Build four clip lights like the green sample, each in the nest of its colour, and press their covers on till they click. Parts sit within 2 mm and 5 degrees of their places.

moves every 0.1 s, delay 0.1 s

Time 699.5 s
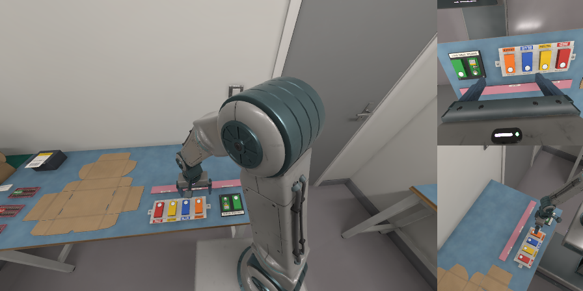C542 R479647331500600500400500492110e518523285

hold
hold
hold
hold
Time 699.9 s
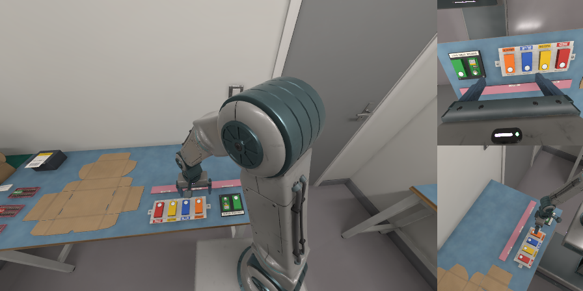C542 R479647331500600500400500492110e518523285

hold
hold
hold
hold
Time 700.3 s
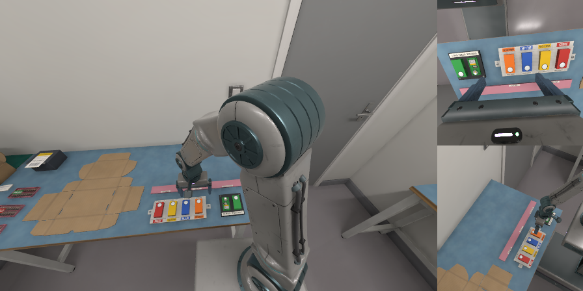C542 R479647331500600500400500492110e518523285

done
